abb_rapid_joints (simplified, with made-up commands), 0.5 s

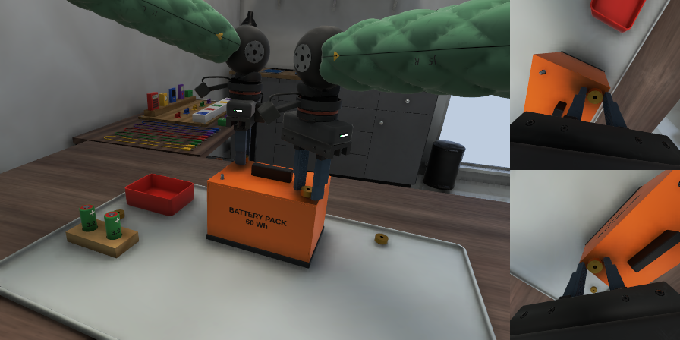R joints 105 39 -105 95 -80 83 -93, 838 -177 155, 0 0 -100, 54 84 0, 33. L joints 115 11 -128 71 -55 70 148, 932 -13 153, 0 0 -100, 98 20 0, 31. Torso joints 516. Camera 333 -270 389, 86 33 -38, 37 -93 5
T_ROB_R: MoveAbsJ [104.9,38.8,-105.0,94.7,-79.5,83.5,-93.4], v10, fine, tool0;
T_ROB_R: g_MoveTo 33.2;
T_ROB_L: MoveAbsJ [114.8,10.6,-127.6,71.4,-54.6,69.9,148.0], v10, fine, tool0;
T_ROB_L: g_MoveTo 31.2;
Set_torso [515.9];

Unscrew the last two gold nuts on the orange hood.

T_ROB_R: MoveAbsJ [106.2,38.4,-107.0,94.6,-78.3,82.2,-48.8], v20, fine, tool0;
T_ROB_L: MoveAbsJ [111.5,12.7,-121.2,71.4,-61.0,73.7,105.5], v60, fine, tool0;
T_ROB_L: g_MoveTo 33.1;
Set_torso [517.2];
